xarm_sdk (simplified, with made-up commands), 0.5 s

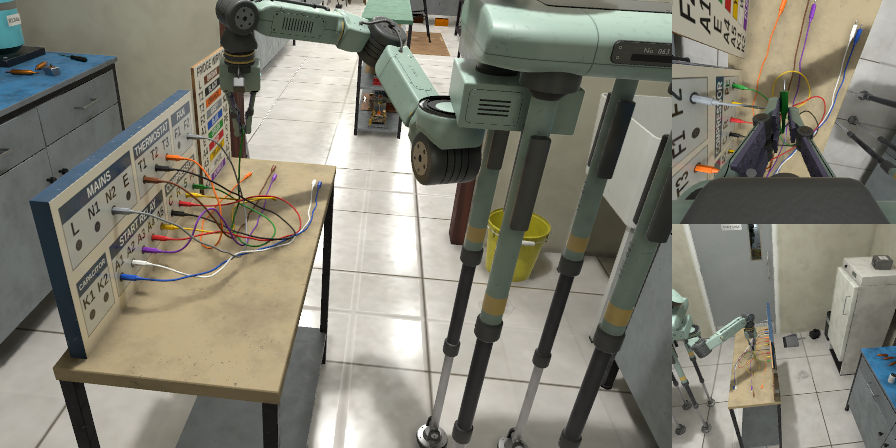R 671 -118 1005, 3 -14 -99, -98 -20 0, 10. Base. Camera 364 1019 1410, 6 -87 -49, -99 -10 4
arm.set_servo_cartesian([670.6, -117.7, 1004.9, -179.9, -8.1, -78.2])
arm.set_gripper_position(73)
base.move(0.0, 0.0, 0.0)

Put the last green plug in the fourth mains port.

arm.set_servo_cartesian([669.1, 17.8, 1020.2, -180.0, -7.8, -47.1])
arm.set_gripper_position(2)
base.move(0.0, -0.1, 0.0)
